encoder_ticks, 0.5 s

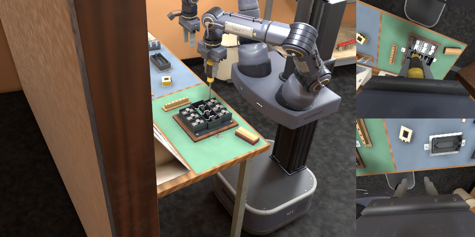R joints -46 -3 -48 114 -24 69 7, 340 -290 1028, 0 0 -100, 0 -100 0, 45. L joints 0 38 55 88 -42 89 -103, 418 16 1068, 0 0 -100, -26 97 0, 29. Torso joints 500. Base. Camera 1146 1092 1915, -36 -67 -64, -88 48 0
1522,2018,1505,3347,1780,2831,2129,45,2047,2486,2675,3048,1566,3057,875,29,500,0,0,2048

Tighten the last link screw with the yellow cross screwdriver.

1522,2019,1504,3348,1780,2829,2128,45,1970,2429,2530,3051,1644,3006,1495,0,501,0,0,2048
